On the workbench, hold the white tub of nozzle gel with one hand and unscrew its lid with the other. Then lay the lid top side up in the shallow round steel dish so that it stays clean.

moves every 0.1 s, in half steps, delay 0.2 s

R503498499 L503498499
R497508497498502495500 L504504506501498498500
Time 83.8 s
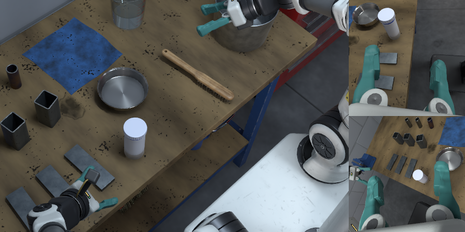C557 R532731467416554499516526595072e608670403 L483787393547554569564533430072e491704311

R485522490492506486500 L506514517503494492500
R470542483488510476500 L510528531507490488500
R458558476486512469500 L510538542508486484500
R449572470485516467500 L513546552509486482500
R445582469483518464500 L515552559509484482500
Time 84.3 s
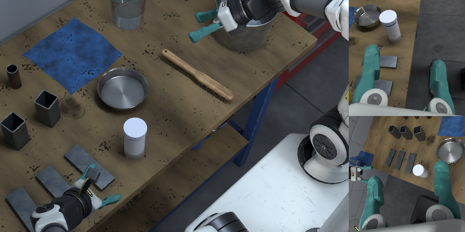C557 R527739464424565499525530592072e605670406 L485792398547548574570531436072e487711311

R445586469483518464500 L516556561509484482500
R449588470485518465500 L516556559507486481500
R452592469488520464500 L518556560509486482500
R455592471490522464500 L518556560509486482500
R459594472492522465500 L518556560510486480500
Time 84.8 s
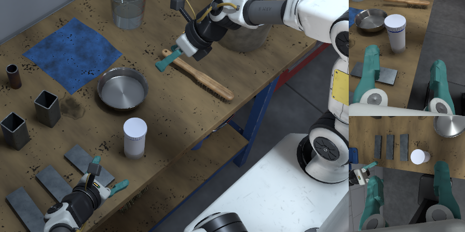C557 R513760457448585499548531582072e591673416 L488806413545535582581522446072e479733316

R462598475492522465500e397544509 L519558558508488479500
R467600479494522466500e385556487 L517556558510488480500
R471602481494524464500e381568469 L519558558510488480500
R477598483497524463500e387578460 L518554556510488480500
R484588486499524463500e401584457 L517548547510488480500
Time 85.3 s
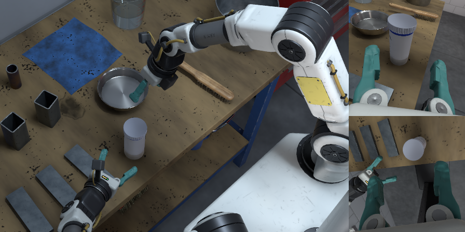C557 R503785452476597499570518569072e565685417 L492821428542520589589511456072e478757325

R491570490500520470500e424580459 L514538537509490482500
R498552495500516477500e445568465 L513528528506492485500
R501530496501510485500e466546477 L508516518
hold
L504500501500498500500
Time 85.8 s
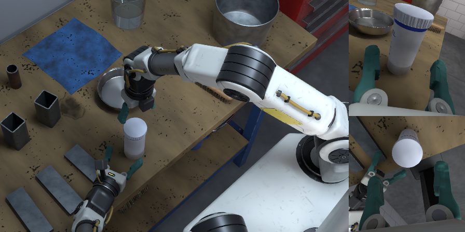C557 R500802449499600500582501557072e548702408 L495830437538509592592500462072e483771332

hold
hold
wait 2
R504498501
L504496500
hold
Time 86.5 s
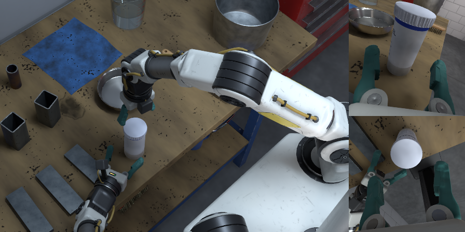C557 R500802449500600500582500557072e548702408 L495830437537509592593500463072e483772332

hold
hold
R504498500500528500500 L511506523
R504498500500558500500 L521512546
R504498501500584500500 L531514565
R504498501500598500500 L530512569
